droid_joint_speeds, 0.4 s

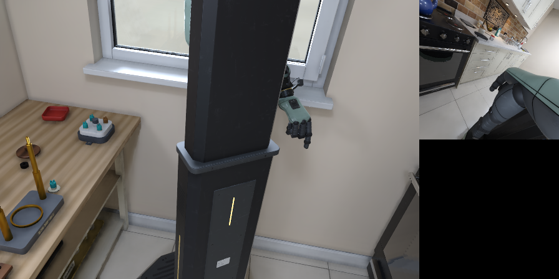R joints 71 5 102 -46 -112 98, 69 -427 151, -11 -11 -99, -99 5 10, 67, tips 20 -5 150, 20 110 151, 8 53 90, -13 49 80. Torso joints 786. Base. Camera -738 393 841, 73 -39 -56, -43 -90 8

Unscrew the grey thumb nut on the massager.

[-0.80, -0.29, 0.27, -0.50, 0.10, -0.03, 0.57, 0.000, 0.025, 0.000, 0.000, -0.027, -0.001, 0.000, 0.000, 0.000, 0.000, 0.000, 0.000, 0.000, 0.000, 0.000, 0.000]
